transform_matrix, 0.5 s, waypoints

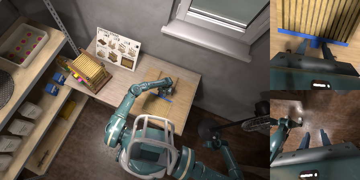R 268 -470 478, -8 8 -99, 31 -95 -10, 36. L 523 26 523, -20 1 -98, 4 100 0, 49. Base. Camera 6 66 1850, 33 14 -93, 40 -92 0
right matrix: 0.948 0.306 -0.083 0.268 0.313 -0.946 0.083 -0.470 -0.054 -0.104 -0.993 0.478; gripper: 0.036
left matrix: -0.979 0.044 -0.201 0.523 0.042 0.999 0.012 0.026 0.202 0.003 -0.979 0.523; gripper: 0.049
base: 0.000 0.000 0.000

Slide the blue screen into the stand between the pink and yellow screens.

left matrix: -0.979 0.044 -0.197 0.523 0.042 0.999 0.014 0.026 0.198 0.005 -0.980 0.523; gripper: 0.000
